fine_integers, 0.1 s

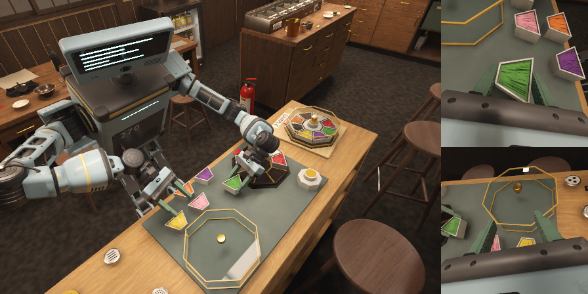R 552 -136 165, 79 22 -58, 27 -96 -1, 68. L 573 103 66, -17 -71 -68, -97 24 -1, 58. Base. Camera 990 -374 855, -52 51 -68, 72 69 -4
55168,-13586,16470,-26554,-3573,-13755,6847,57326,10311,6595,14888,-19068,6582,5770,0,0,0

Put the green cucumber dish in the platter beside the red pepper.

55142,-13581,16484,-26530,-3548,-13767,6847,57731,10890,9201,16264,-18193,7177,4777,4,12,1
